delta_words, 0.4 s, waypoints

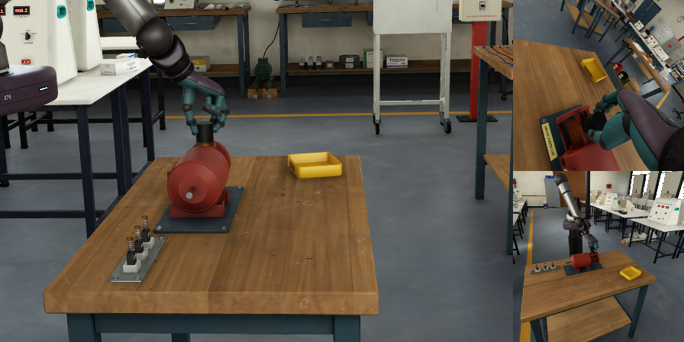R -126 368 1838, 0 100 0, 84 0 54, 29, tips 15 24 124, 23 68 125, 5 68 124, -10 43 56, -22 41 51. Base. Camera 531, -1 25 97, 100 3 0

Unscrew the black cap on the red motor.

R left 2 near 1 ccw 61 close 15t503534487i498485496m501487496r500500500l500500500 B500500500
